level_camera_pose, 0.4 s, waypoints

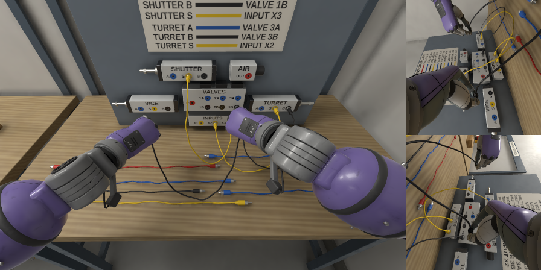R 112 332 371, 29 58 76, -88 -14 44, 1, tips 15 35 124, 18 57 126, 7 45 63, -11 43 56. L -160 338 368, -27 43 86, -88 26 -41, 0, tips 15 -36 125, 16 -58 126, 6 -45 63, -10 -43 56. Base. Head 0 45. Camera 527, 0 70 71, 100 0 0
R528583343529558576412486544001t500500500i500500500m500500500r500500500 L460585342473543586412526459000t500500500i500500500m500500500r500500500 B500500500 E500500

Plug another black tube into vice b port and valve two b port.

R520592357504556583403482517000t502515495i501484494r500499500 L466594357498548588405525484000t502482494i503517494
